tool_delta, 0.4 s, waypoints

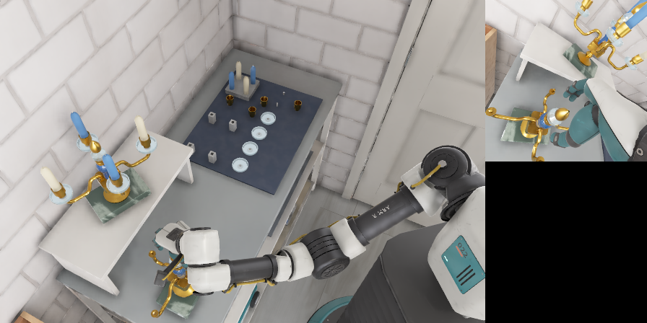R -183 1012 424, -1 100 0, -74 -1 68, 71, tips 15 4 124, 24 90 125, 6 91 126, -10 41 65, -21 39 59. Base. Camera 1272, -1 82 58, 100 1 0

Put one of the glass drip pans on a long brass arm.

R456512479505503510501t499499500i500500500m500500500r500500501l500500500 B500500500
